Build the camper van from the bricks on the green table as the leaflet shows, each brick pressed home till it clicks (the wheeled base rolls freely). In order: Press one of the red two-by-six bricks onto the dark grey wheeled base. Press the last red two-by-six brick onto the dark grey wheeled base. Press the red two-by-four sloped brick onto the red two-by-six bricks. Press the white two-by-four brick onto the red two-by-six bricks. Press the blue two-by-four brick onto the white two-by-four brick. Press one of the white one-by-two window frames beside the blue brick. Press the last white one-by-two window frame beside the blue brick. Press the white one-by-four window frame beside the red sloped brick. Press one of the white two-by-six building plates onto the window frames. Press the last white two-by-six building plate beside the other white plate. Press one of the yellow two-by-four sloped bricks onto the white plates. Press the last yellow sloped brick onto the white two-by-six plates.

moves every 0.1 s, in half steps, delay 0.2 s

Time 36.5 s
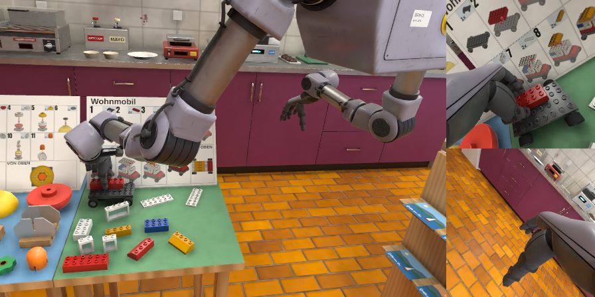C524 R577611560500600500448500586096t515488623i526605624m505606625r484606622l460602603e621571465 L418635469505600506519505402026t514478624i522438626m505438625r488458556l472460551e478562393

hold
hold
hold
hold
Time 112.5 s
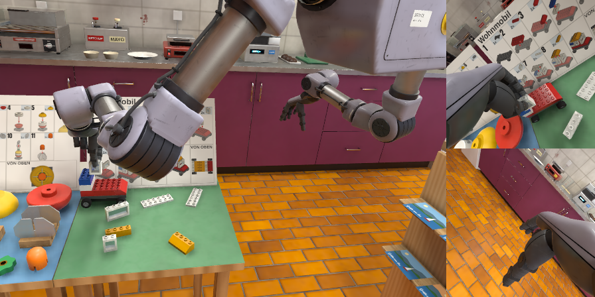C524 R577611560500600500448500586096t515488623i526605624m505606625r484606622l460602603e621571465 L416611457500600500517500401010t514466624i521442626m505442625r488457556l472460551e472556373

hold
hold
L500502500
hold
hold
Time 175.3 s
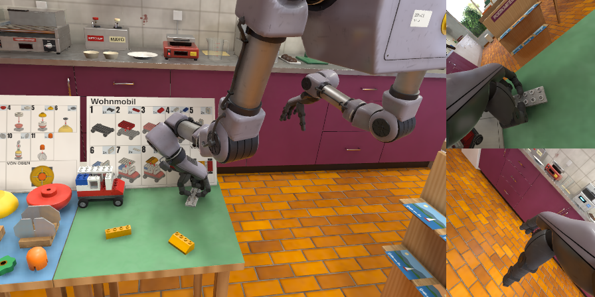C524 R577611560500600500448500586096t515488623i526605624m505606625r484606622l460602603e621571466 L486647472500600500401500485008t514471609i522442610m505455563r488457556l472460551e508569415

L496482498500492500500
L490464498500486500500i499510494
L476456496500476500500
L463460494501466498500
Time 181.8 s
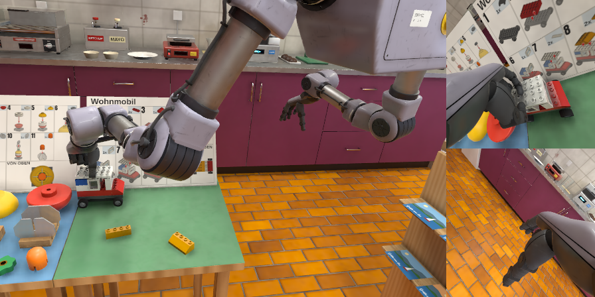C524 R577611560500600500448500586096t515488623i526605624m505606625r484606622l460602603e621571466 L412623459500600499547499412008t514471609i522442610m505455563r488457556l472460551e479562382

L503504499t503494498i499505498
Lt500501500i500501500
L500502500i500499500
L500500500t500501500
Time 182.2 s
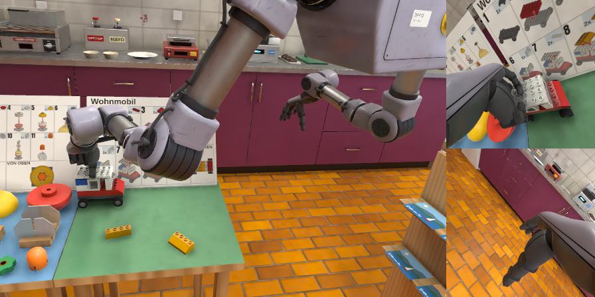C524 R577611560500600500448500586096t515488623i526605624m505606625r484606622l460602603e621571466 L412623459501600499547498412008t514471609i522442610m505455563r488457556l472460551e479562382

Lt500501500i500498500
Lt500502500i500498500
Li500497500m500500501r500500501l500500501
L499496502t501499500i500496500m500501505r500501505l500501504
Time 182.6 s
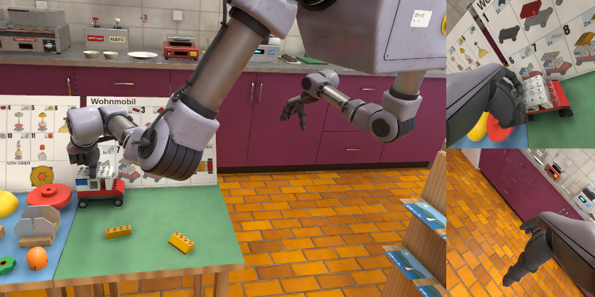C524 R577611560500600500448500586096t515488623i526605624m505606625r484606622l460602603e621571466 L412623459501600498547498412010t514473609i522441610m505455563r488457556l472460551e479562382

L499486502t501497500m500501506l500501504
L498472499t501497500m500500506r500501505l500501504
L498462499m500500506r500501505l500501504
L500458500m500500505r500501504l500501503
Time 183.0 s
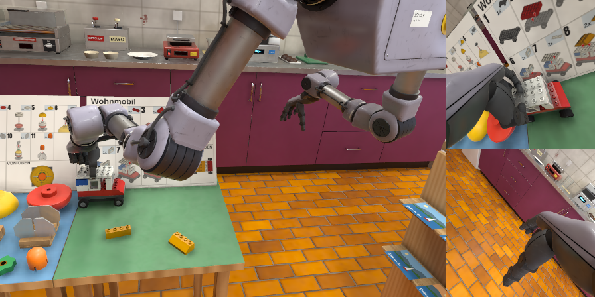C524 R577611560500600500448500586096t515488623i526605624m505606625r484606622l460602603e621571466 L412621459501600498547498412011t514472609i522437610m505456568r488458560l473461555e478562381

L502464501502500501500r500501503l500501502
L502474501l500501501
L500486500
Ll500500501
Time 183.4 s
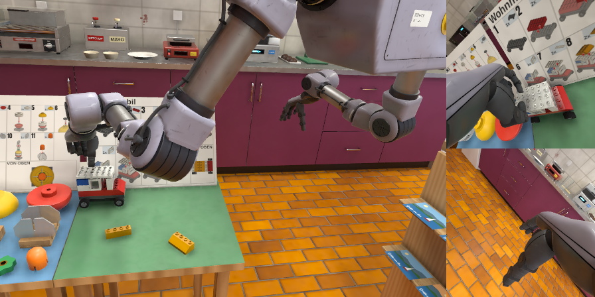C524 R577611560500600500448500586096t515488623i526605624m505606625r484606622l460602603e621571466 L412613459500600499547499412010t515471609i522437610m505456574r489460565l473462559e477560377

hold
hold
hold
Lt500503504i500496506m500500505
Lt500513512i501483514m500496523
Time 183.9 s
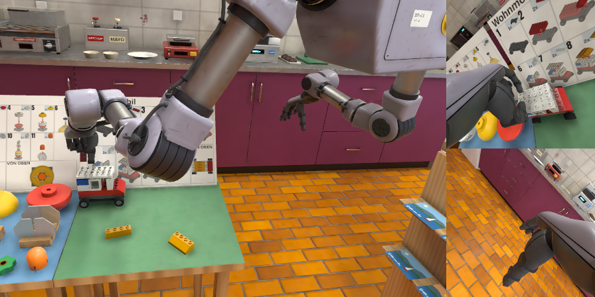C524 R577611560500600500448500586096t515488623i526605624m505606625r484606622l460602603e621571466 L412612459500600499547499412010t515471609i522437610m505456574r489460566l473462560e476560377

Lt500529515i503468515m500472544
Lt500535509i503469507m500449542
Lt501526502i502478499m500446524
Lm500468505
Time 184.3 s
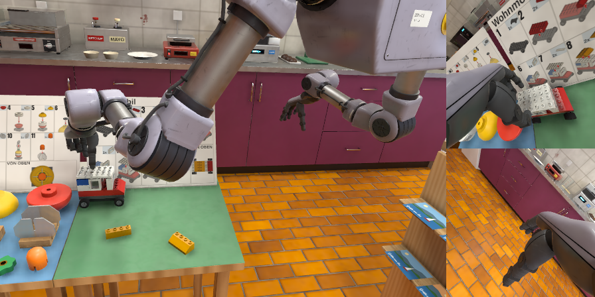C524 R577611560500600500448500586096t515488623i526605624m505606625r484606622l460602603e621571466 L412612459500600499547499412068t514499625i525404627m505429619r489460566l473462560e476560377

Lt500505499m500485500
hold
hold
L500500500502500501500
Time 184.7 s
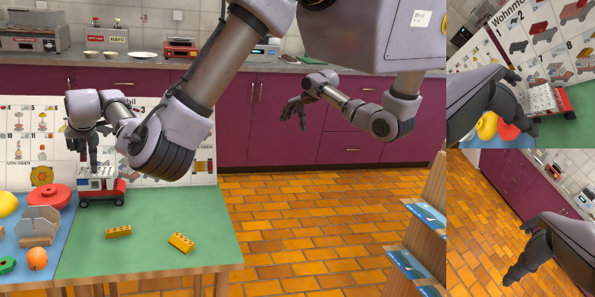C524 R577611560500600500448500586096t515488623i526605624m505606625r484606622l460602603e621571466 L412612459500600499547499412096t515512623i526394624m505395625r489460566l473462560e476560377

hold
hold
hold
hold
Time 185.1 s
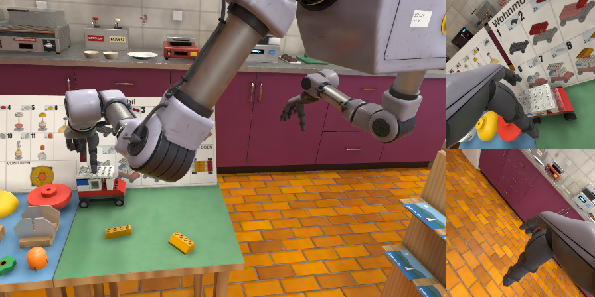C524 R577611560500600500448500586096t515488623i526605624m505606625r484606622l460602603e621571466 L412612459500600500547500412096t515513623i526394624m505394625r489460566l473462560e476560377

L506498501500482500500t500495502i500503501m500503500
L511498500500466500500t500491502i499507501m500507500
L514504502501462498500t500489501i499509501m500509500
L514506502500462500500t500489500i499509500m500510500
L513506501500462500500t500495500m500505500
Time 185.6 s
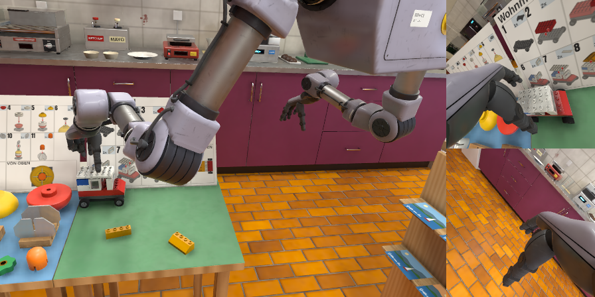C524 R577611560500600500448500586096t515488623i526605624m505606625r484606622l460602603e621571466 L414612459501600501564500423087t515503625i525402626m505401625r489460566l473462560e481563378

L514508502500460500500t500492501i500505501m500505500r500500499l500500499
L514508504500460500500t500499500i500500499m500501500r500500501l500501500
L514508504499460502500t500499500i500503500m500504500r500500501
L512508503497460501500t500501499
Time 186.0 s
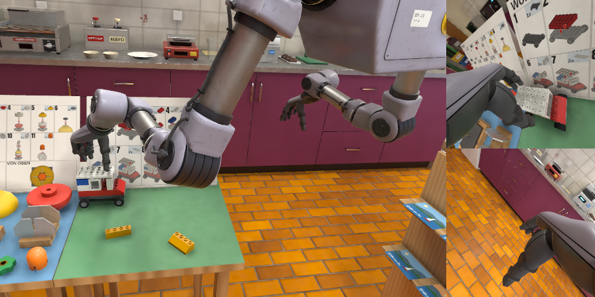C524 R577611560500600500448500586096t515488623i526605624m505606625r484606622l460602603e621571466 L416613460501600501584500445072t515495625i525409626m505408625r489460566l473462559e489567383

L513506501498462499500t500488500i500506501m500507500r500500498l500499499
L513506501500460500500t500501500i500501500m500501500r500500499l500499500
L514508502500460500500t500503500
L514508504500462500500r500500501
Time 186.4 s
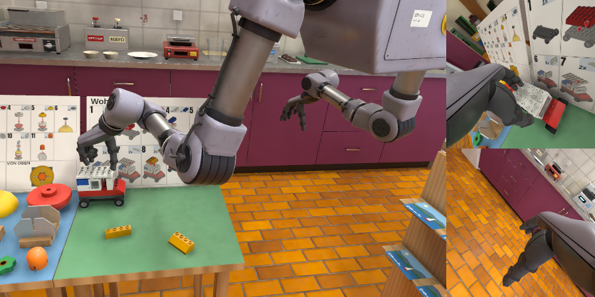C524 R577611560500600500448500586096t515488623i526605624m505606625r484606622l460602603e621571466 L419615460500600501596500472063t515490625i524413626m505413625r489460565l473462559e496570390

L512506503498462499500
L513506501498462499500
L514506502499462502500
L511506500497470501500
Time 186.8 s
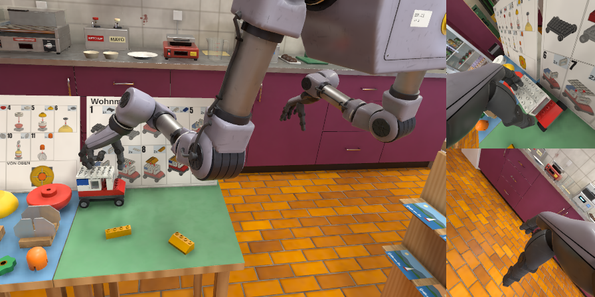C524 R577611560500600500448500586096t515488623i526605624m505606625r484606622l460602603e621571466 L422616461500600501600499502070t515496625i524411626m505411625r489460566l473462560e500571399

L506506501498478499500
L502508501500488500500
L502510501500496500500
L503510499
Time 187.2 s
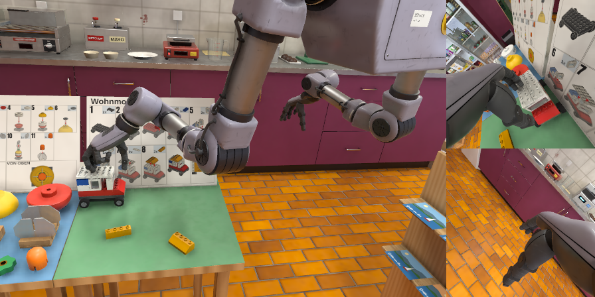C524 R577611560500600500448500586096t515488623i526605624m505606625r484606622l460602603e621571466 L424618461500600500598500519070t515496625i524411626m505411625r489460566l473462560e502571403

L501510498501500498500
L503510499500500496500
L505514498
L509522495498500495500
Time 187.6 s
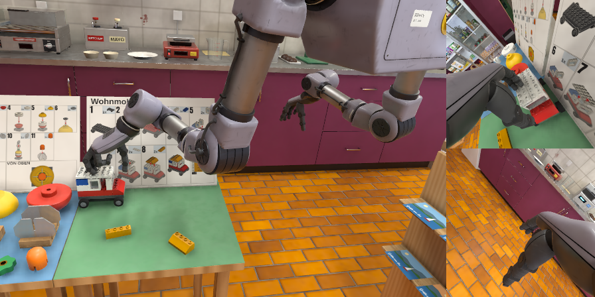C524 R577611560500600500448500586096t515488623i526605624m505606625r484606622l460602603e621571466 L424619461501600501598499520070t515496625i524411626m505411625r489460566l473462560e502571404

L512528492500500491500
L515534491500500489500
L516536490499500488500m500500501
L518536490
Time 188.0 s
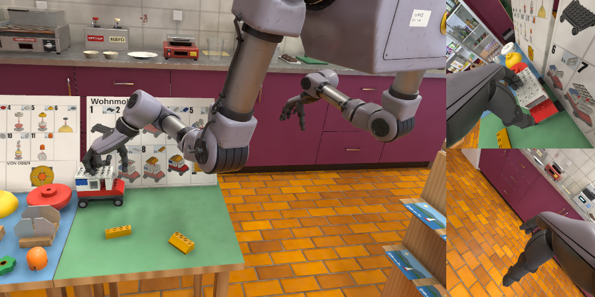C524 R576611560500600500448500586096t515488623i526605624m505606625r484606622l460602603e621571466 L424620461501600501598499520071t515496625i524411625m505410624r489460566l473462560e502571403

hold
Lm500501502
hold
hold
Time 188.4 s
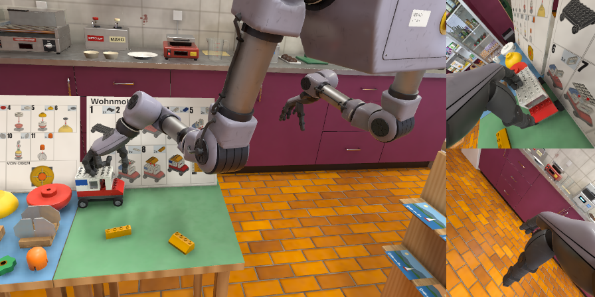C524 R576611560500600500448500586096t515488623i526605624m505606625r484606622l460602603e621571466 L424620461501600500598499519071t515496625i524410625m505410624r489460566l473462560e503571403

L511520494500500491500
L508508497500500496500m500502502
L503500499501500498500
L498494499501500498500
L499482493501498498500
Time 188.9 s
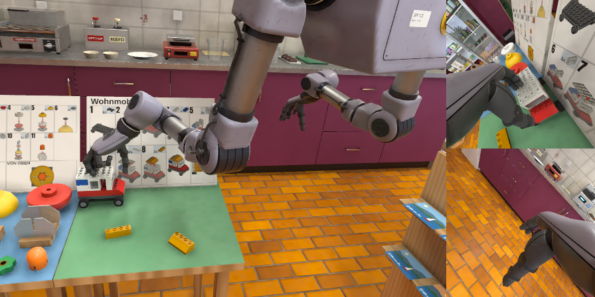C524 R577611560500600500448500586096t515488623i526605624m505606625r484606622l460602603e621572466 L424620461500600500598500519070t515496625i524411625m505411626r489460566l473462560e503571403

L506472483t500503500i500497500m500497500
L515482461500494500500m500496499
L526502437498490499500
L532528420499488497500
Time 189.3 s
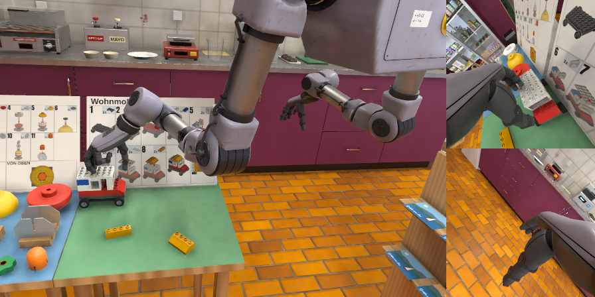C524 R577611560500600500448500586096t515488623i526605624m505606625r484606622l460602603e621571466 L425616458500600501598500521073t515497625i524409626m505410626r489460566l473462560e504571399

L533546416501488498500
L534556415500486500500
L534556419500486500500
L530552428500488500500
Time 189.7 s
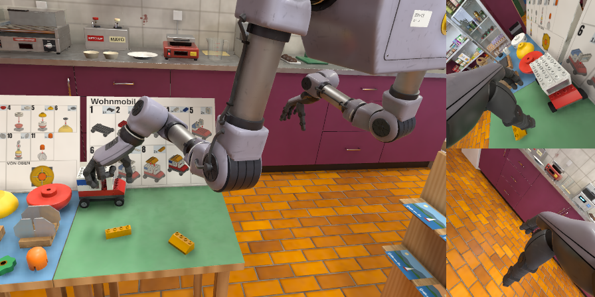C524 R577611560500600500448500586096t515488623i526605624m505606625r484606622l460602603e621571466 L432622441500600501596500529076t515499625i525408626m505408625r489460566l473462560e510572384

L525544441500490500500
L515538461500492500500
L510530478
L504516491500498500500
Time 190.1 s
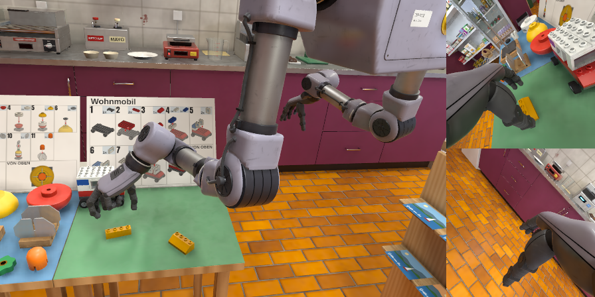C524 R577611560500600500448500586096t515488623i526605624m505606625r484606622l460602603e621571466 L438633427500600501593500538076t515499625i525408626m505408625r489460566l473462560e514570374

hold
hold
hold
L500518500498500499500
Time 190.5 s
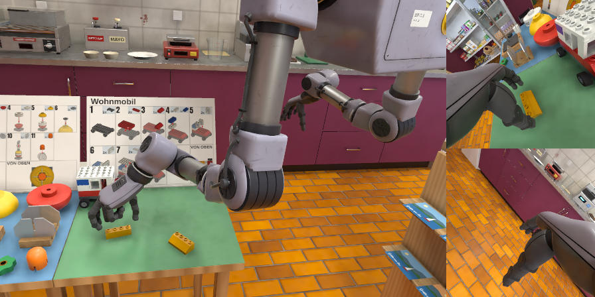C524 R577611560500600500448500586096t515488623i526605624m505606625r484606622l460602603e621571466 L439636425500600501592500539076t515499625i525408626m505408625r489460566l473462560e515570374

L501536498i500501500m500502500
L503540499t500497500i500504500m500505500
L503532499
L501518498t500497500i500504500m500505500
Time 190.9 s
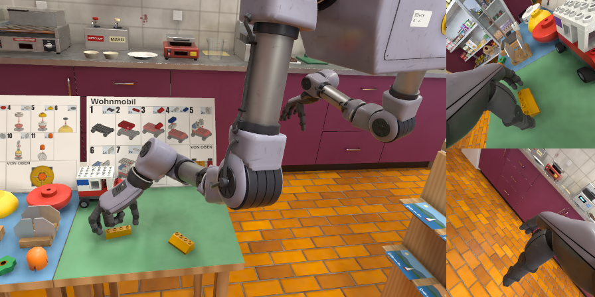C524 R577611560500600500448500586096t515488623i526605624m505606625r484606622l460602603e621571466 L439642425501600500592500539073t515498625i524410626m505410625r489460566l473462560e514571376

Lt500497500i500504500m500505500
Lt500497500i500504500m500505500
Lt500497500i500504500m500505500
Lt500497500i500504500m500505500
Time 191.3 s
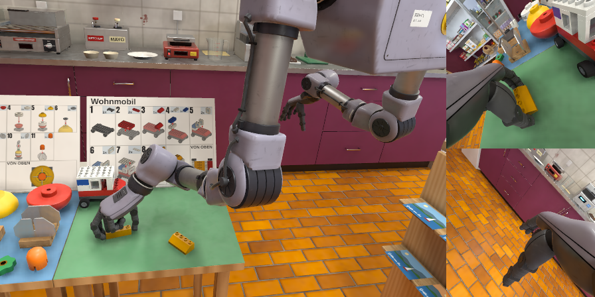C524 R577611560500600500448500586096t515488623i526605624m505606625r484606622l460602603e621571466 L439644424500600500592500539064t515494625i524415626m505416625r489460566l473462560e515571376

Lt500501500i500505500m500501500
Lt500495500i500502500m500503500
Lt501478498i499509499m500510498r500500498l500500498
Lt502462494i499515498m500517496r500500497
Lt503459492i499519497m500519495r500500497l500500497
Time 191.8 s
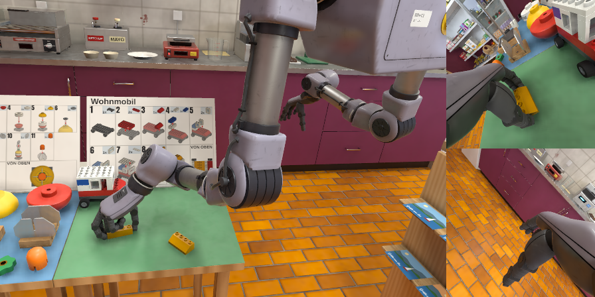C524 R577611560500600500448500586096t515488623i526605624m505606625r484606622l460602603e621571466 L439644424500600500592500539060t515493625i524418626m505418625r489460566l473462559e515571376

L499498502t504458490i498522496m500522494r500500497
L498484504499510502500t504459490r500500497l500500498
L496470509499520502500r500500497l500500498
L492464512500528500500r500500497l500500498
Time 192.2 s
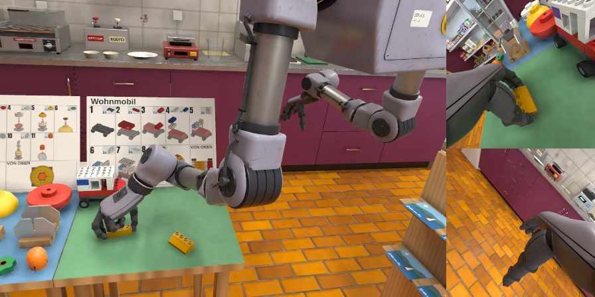C524 R577611560500600500448500586096t515488623i526605624m505606625r484606622l460602603e621571466 L439643425500600500593500536057t514491625i524419626m505419625r489460561l473462556e515571375

L487464518500536500500
L485466524500538500500t505459490r500499497l500499498
L486468527500538500500
L486466527500538500500
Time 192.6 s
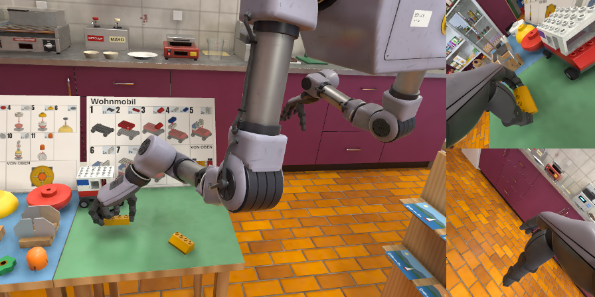C524 R577611560500600500448500586096t515488623i526605624m505606625r484606622l460602603e621571466 L436634430500600499600500509057t515491625i524419626m505419625r488459557l473461553e513570371

L485468524500538500500r500499499l500499498
L484468526501538498500
L484468526501536498500
L484468526500536500500
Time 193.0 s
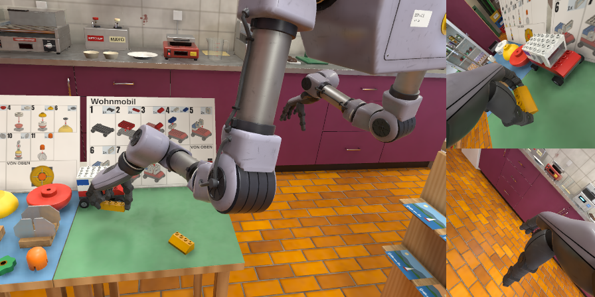C524 R577611560500600500448500586096t515488623i526605624m505606625r484606622l460602603e621571466 L433628434500600499599500483057t515491625i524419626m505419625r488458556l472460551e508568367

L486468527502538501500
L484466526502538501500
L484466526500538500500
L482472529501538498500
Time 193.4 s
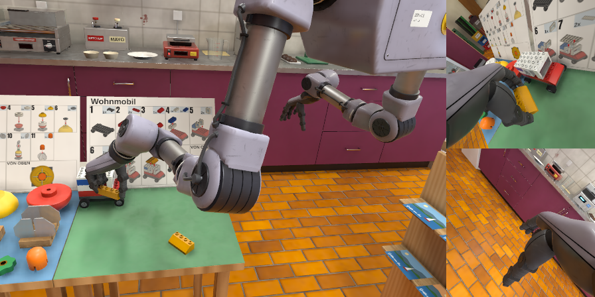C524 R577611560500600500448500586096t515488623i526605624m505606625r484606622l460602603e621571466 L430621440499600500590500456057t515491625i524419626m505419625r488458556l472460551e501566364

L483476532501538498500
L481480533500538500500
L480486535500536500500
L477492536500536500500
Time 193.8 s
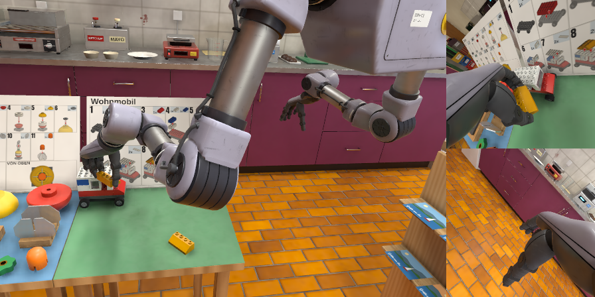C524 R577611560500600500448500586096t515488623i526605624m505606625r484606622l460602603e621571466 L426616447500600499574500432057t515491625i524419626m505419625r488458556l472460551e492563364

L476494538500536500500
L478496538501538498500
L478500538501538498500
L476502538500538500500
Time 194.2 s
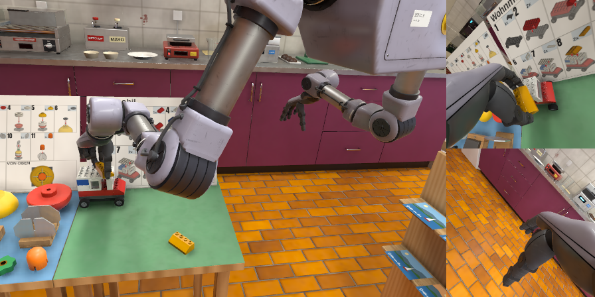C524 R577611560500600500448500586096t515488623i526605624m505606625r484606622l460602603e621571466 L421614455500600499552500415057t515491625i524419626m505419625r488458556l472460551e483562370

L479504537500538500500
L484512530500534500500
L486518520500528500500
L493514510500518500500
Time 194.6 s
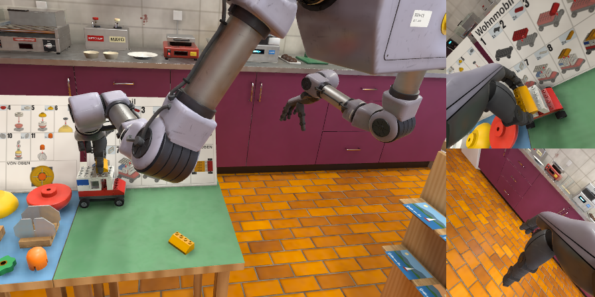C524 R577611560500600500448500586096t515488623i526605624m505606625r484606622l460602603e621571465 L417616463500600499526499404057t515491625i524419626m505419625r488458556l472460551e477560380

hold
hold
hold
hold
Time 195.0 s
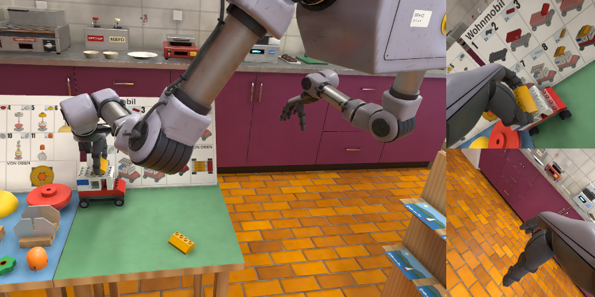C524 R577611560500600500448500586096t515488623i526605624m505606625r484606622l460602603e621571466 L416617464500600499519499402057t515491625i524419626m505419625r488458556l472460551e475560383

L501502498502500501500
L502504496
L502506496
L501506498
L500506500
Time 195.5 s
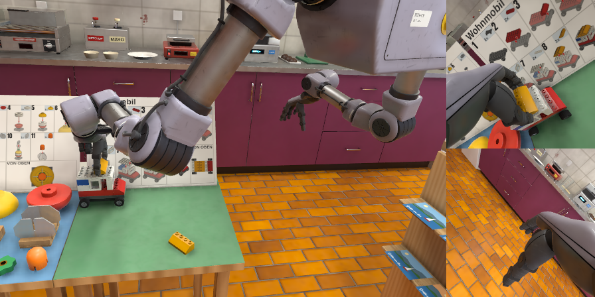C524 R577611560500600500448500586096t515488623i526605624m505606625r484606622l460602603e621571466 L416618464499600500519500402057t515491625i524419626m505419625r488458556l472460551e475560382

L500506500
L501504498
L502502495
hold
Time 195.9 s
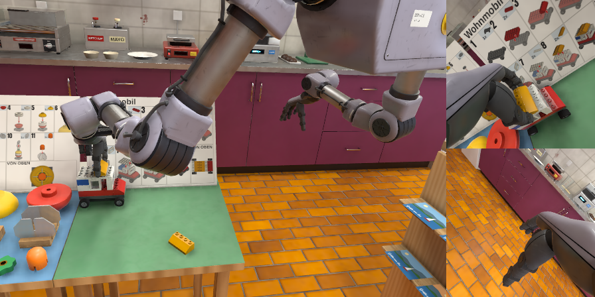C524 R577611560500600500448500586096t515488623i526605624m505606625r484606622l460602603e621571466 L416619464500600500519500402057t515491625i524419626m505419625r488458556l472460551e476560383

hold
L499502502
L499502508
hold
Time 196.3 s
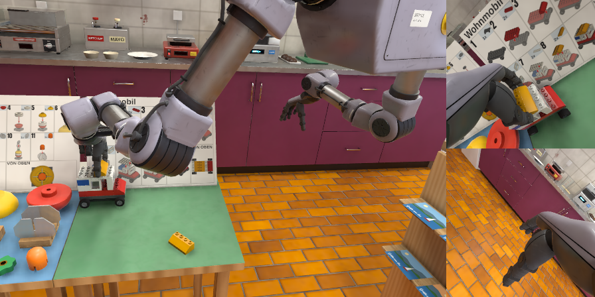C524 R577611560500600500448500586096t515488623i526605624m505606625r484606622l460602603e621571466 L416619463499600500519500402057t515491625i524419626m505419625r488458556l472460551e476560382

hold
L501500498
L502500495
L502504495501500498500
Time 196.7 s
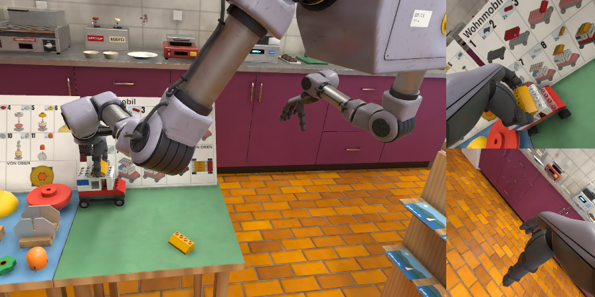C524 R577611560500600500448500586096t515488623i526605624m505606625r484606622l460602603e621571466 L416619464500600500519500402057t515491625i524419625m505419625r488458556l472460551e476560383

L502508496
hold
hold
hold
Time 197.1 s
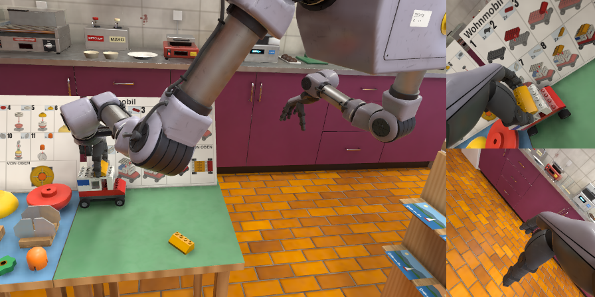C524 R577611560500600500448500586096t515488623i526605624m505606625r484606622l460602603e621571466 L416619464500600501519501402057t515491625i524419625m505419625r488458556l472460551e476560383

hold
hold
Lt504461491i498520496m500520494r500499500l500499500
L503504497t502480498i499510499m500510498
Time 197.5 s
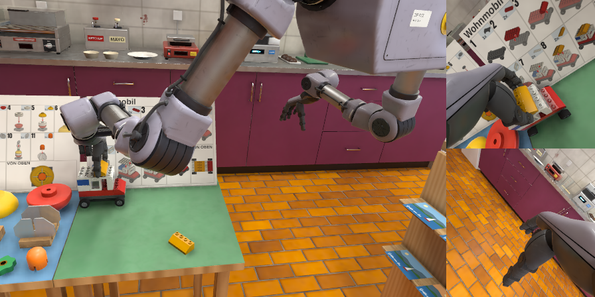C524 R577611560500600500448500586096t515488623i526605624m505606625r484606622l460602603e621571466 L416619464500600501519500402057t515491625i524419625m505419625r488458556l472460551e476560383

L501502498t500501500i500500501m500501500r500501500l500501500
L500500500i500499500m500499500r500501500l500501500
hold
L500500500t500499500
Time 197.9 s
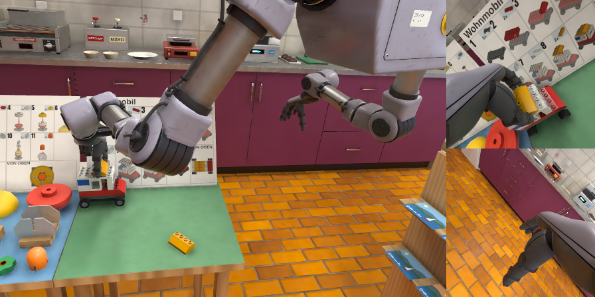C524 R577611560500600500448500586096t515488623i526605624m505606625r484606622l460602603e621571466 L416619464500600500519500402061t515493625i524417626m505418625r488458556l472460551e475560383

Lt500501500i500499500m500499500
Lt500505500i500495500m500495500r500500501l500500501
L500496500t500507500i501491500m500491500r500501505l500501504
L500486500t500503500i501494500m500494500r500502506l501502505
L500476500i500498500m500498500r500502506l500502505
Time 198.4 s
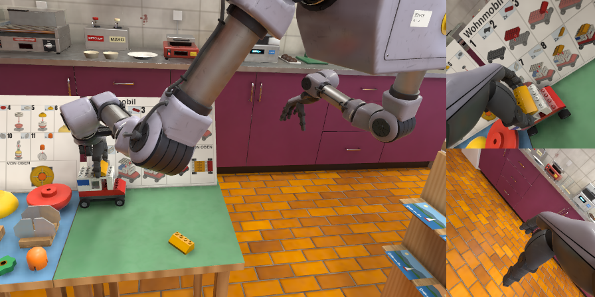C524 R577611560500600500448500586096t515488623i526605624m505606625r484606622l460602603e621571466 L416619464500600500519500402068t515497625i524413626m505414625r488458557l472461552e475560383

L500474500t500498500i500501500r500500505l500501504
L501478498t500499500m500502500r500500504l500500503
L504486491t500496500i500504500m500505500
L509492484t500493500i499507500m500508500
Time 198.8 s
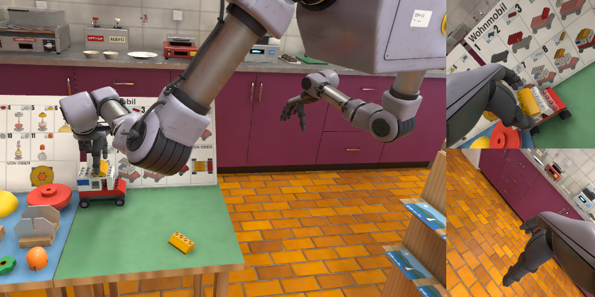C524 R577611560500600500448500586096t515488623i526605624m505606625r484606622l460602603e621571466 L416615464500600500519500402074t515498625i524410626m505409626r489460564l473463558e474559381

L513498482t500490500i499510500m500505500
L514502480500498500500t500496500i500505500m500505500
L511500481t500496500i500504500m500504500
L511500481t500497500
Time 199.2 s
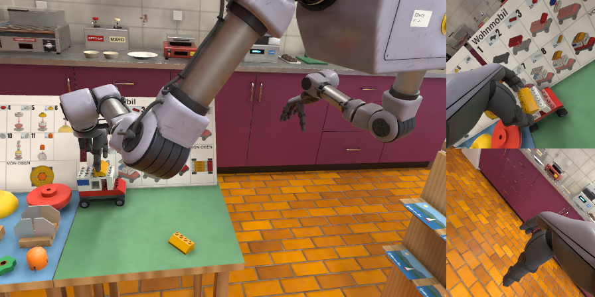C524 R577611560500600500448500586096t515488623i526605624m505606625r484606622l460602603e621571466 L418613460500600500519500402058t515490625i524418626m505417626r489460566l473463559e475558375

L509502484t500492499i500505499m500503499r500500499
L507504490t500500499i500501500m500501500r500499500
L502506495t500498500i500501500m500501500r500499500
L501508498t500502500i500498500m500499500r500500501
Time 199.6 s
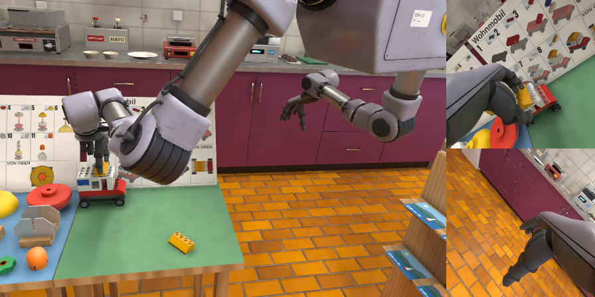C524 R577611560500600500448500586096t515488623i526605624m505606625r484606622l460602603e621571466 L420613456500600500520500402048t515484624i523423625m505421625r489460566l473463559e475557370

L501510498i500499500
L503510499t500501500
L503512497498498499500
L505516494496498498500
